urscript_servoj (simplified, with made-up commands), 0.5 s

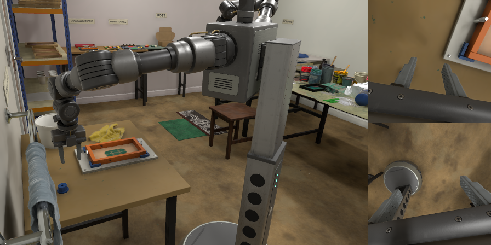R joints -5 118 9 132 -73 22 139, 326 -481 342, 0 0 -100, 0 -100 0, 110. L joints 81 65 -105 86 -61 -1 82, 493 518 85, 10 -6 -99, -48 -88 0, 48. Torso joints 831. Base. Camera -337 1177 643, 44 -82 -37, -87 -49 4
right: servoj([-0.0930, 2.0508, 0.1643, 2.3017, -1.2770, 0.3884, 2.4227])
right: rq_move(0)
left: servoj([1.4205, 1.1276, -1.8286, 1.5032, -1.0605, -0.0206, 1.4393])
left: rq_move(143)
set_torso([0.831])
set_base([0.000, 0.000, 0.0000])

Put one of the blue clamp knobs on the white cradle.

right: servoj([-0.0965, 2.0520, 0.1655, 2.2996, -1.2759, 0.3876, 2.4219])
left: servoj([1.3188, 1.2915, -1.7325, 1.5146, -1.0018, -0.1141, 1.9728])
set_base([0.000, 0.000, 0.0005])
